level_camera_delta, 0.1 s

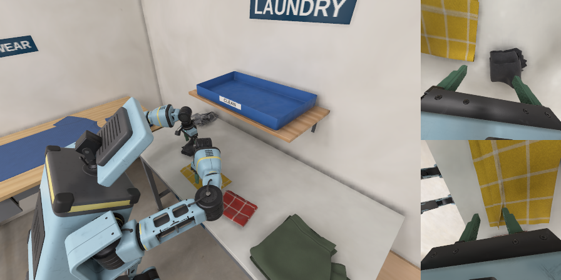R -90 791 738, -12 99 -9, 75 15 64, 50. L -156 759 1010, 7 100 5, -61 1 79, 101. Base. Camera 860, -3 59 80, 100 6 0

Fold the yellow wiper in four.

R520501477505501494497 L500500500
